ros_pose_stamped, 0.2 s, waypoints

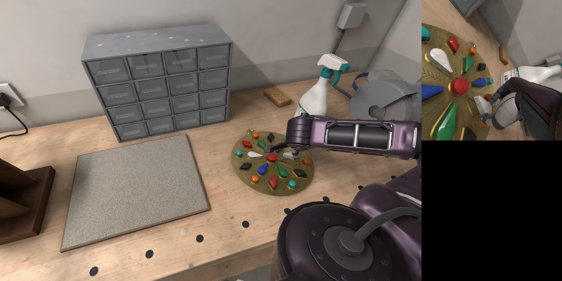R 232 -524 925, -26 -20 -94, 62 -78 0, 10, tips 13 22 105, 13 53 106, 5 38 53, -9 36 47, -18 35 42. Base. Head -43 46. Camera 108 -59 1408, 51 -47 -72, -68 -73 0
pose: {position: {x: 0.2324, y: -0.5237, z: 0.9253}, orientation: {x: 0.931, y: 0.325, z: -0.159, w: 0.053}}
gripper: {position: 0.0104}
thumb: {thumb_x: 0.0128, thumb_y: 0.0222, thumb_z: 0.1046}
index: {index_x: 0.0129, index_y: 0.0525, index_z: 0.1056}
middle: {middle_x: 0.0052, middle_y: 0.0378, middle_z: 0.0525}
ring: {ring_x: -0.0089, ring_y: 0.0361, ring_z: 0.0472}
little: {little_x: -0.0184, little_y: 0.0349, little_z: 0.0424}
base: {forward: 0.0000, left: 0.0000, turn_left: 0.000}
head: {pan: -0.751, tilt: 0.804}

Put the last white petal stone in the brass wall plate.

pose: {position: {x: 0.2308, y: -0.5251, z: 0.9240}, orientation: {x: 0.933, y: 0.316, z: -0.164, w: 0.056}}
gripper: {position: 0.0000}
thumb: {thumb_x: 0.0138, thumb_y: 0.0373, thumb_z: 0.1003}
index: {index_x: 0.0152, index_y: 0.0375, index_z: 0.0996}
middle: {middle_x: 0.0052, middle_y: 0.0378, middle_z: 0.0524}
ring: {ring_x: -0.0091, ring_y: 0.0363, ring_z: 0.0472}
little: {little_x: -0.0181, little_y: 0.0349, little_z: 0.0423}
base: {forward: 0.0000, left: 0.0001, turn_left: 0.000}
head: {pan: -0.749, tilt: 0.805}
